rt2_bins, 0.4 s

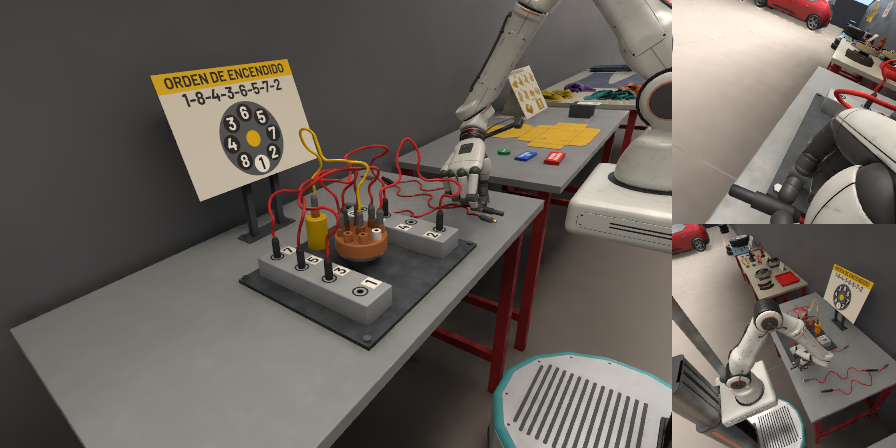R 394 104 890, -28 13 -95, -6 99 15, 0, tips 24 50 154, 26 81 157, 9 62 98, -14 58 87, -31 57 79. Base. Camera 40 1052 1328, 61 -67 -43, -76 -65 -7

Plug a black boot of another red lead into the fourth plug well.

0 136 107 159 164 77 167 255 128 130 127 128 126 127 128 128 128 128 128 128 128 128 128 128 128 128
